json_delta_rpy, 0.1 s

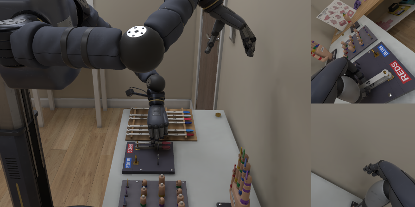R 608 -50 425, 0 0 -100, 100 0 0, 96, tips 15 -12 123, 21 106 124, 4 106 125, -13 107 122, -28 104 102. L 383 36 38, 2 -9 -100, -9 99 -9, 2, tips 15 -33 124, 16 -57 125, 7 -44 72, -10 -40 64, -22 -40 57. Camera 449 -951 699, -5 89 -45, 100 6 0

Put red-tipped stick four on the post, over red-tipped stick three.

{"left": {"position": {"x": -0.1, "y": 0.2, "z": -0.4}, "grip": 0.00}}
